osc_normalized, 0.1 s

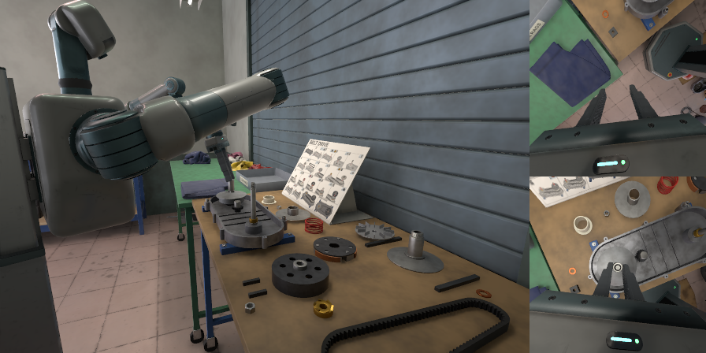R 537 71 960, 19 -25 -95, -80 -60 0, 23. L 487 380 1065, 0 0 -100, -80 -60 0, 56. Base. Camera -74 -775 1188, 67 71 -21, 73 -69 -1

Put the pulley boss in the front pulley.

[0.002, -0.002, -0.050, 0.000, 0.000, 0.000, 1.00, 0.000, 0.000, 0.000, 0.000, 0.000, 0.000, 0.13, 0.000, 0.000, 0.000]
